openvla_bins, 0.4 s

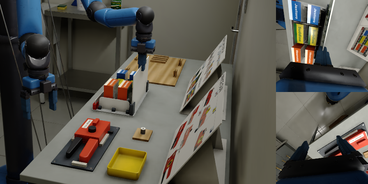R -328 62 1275, -6 93 37, 65 -25 72, 94. L 16 -105 1629, -6 92 38, 97 14 -19, 2. Base. Camera 683, 6 -92 -38

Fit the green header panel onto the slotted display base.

128 128 128 128 128 128 255 127 129 128 128 128 128 66 128 128 128
